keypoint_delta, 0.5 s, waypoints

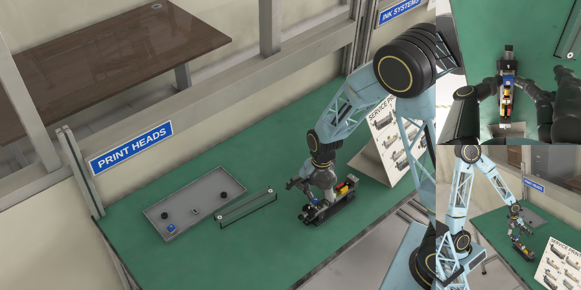R 229 1172 964, -3 100 2, -59 -3 81, 17, tips 0 -22 175, 30 99 175, 0 19 178, -30 107 171. Base. Camera 1279, -6 68 73, 100 8 0

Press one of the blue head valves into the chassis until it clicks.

R498525498490501514508501490t500519491i500500500m500470486r500500500 B500500500
